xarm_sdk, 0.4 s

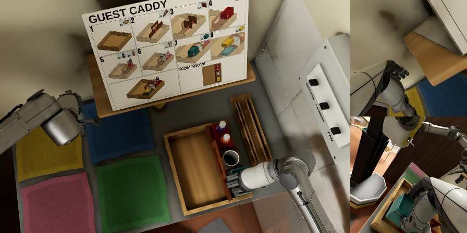R 306 -497 983, 9 8 -99, 7 99 9, 53, tips 13 15 134, 24 84 135, 6 84 135, -11 85 131. L 673 -54 1100, 0 0 -100, -100 0 0, 104, tips 9 10 133, 25 -112 135, 6 -113 135, -11 -113 131. Base. Camera 239 -223 2083, 32 -12 -94, -32 -95 1
right.set_servo_cartesian([306.1, -496.8, 983.0, 174.9, 4.9, 175.7])
right.set_gripper_position(431)
right.move_thumb(12.8, 15.0, 133.8)
right.move_index(24.4, 83.6, 135.3)
right.move_middle(6.1, 84.0, 135.3)
right.move_ring(-11.5, 84.7, 131.2)
left.set_servo_cartesian([672.8, -53.8, 1100.2, 179.9, 0.1, -90.0])
left.set_gripper_position(850)
left.move_thumb(8.8, 9.9, 133.1)
left.move_index(24.9, -112.5, 134.8)
left.move_middle(6.4, -112.5, 135.3)
left.move_ring(-11.4, -113.3, 131.3)
base.move(0.0, 0.0, 0.0)

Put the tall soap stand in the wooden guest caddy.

right.set_servo_cartesian([307.7, -494.6, 971.3, 174.9, 5.0, 175.7])
right.set_gripper_position(309)
right.move_thumb(11.8, 42.2, 127.9)
right.move_index(23.5, 69.3, 133.1)
right.move_middle(6.6, 74.7, 133.3)
right.move_ring(-11.4, 81.2, 130.7)
left.set_servo_cartesian([672.9, -53.7, 1100.2, 179.9, 0.1, -90.0])
base.move(0.1, 0.0, 0.0)
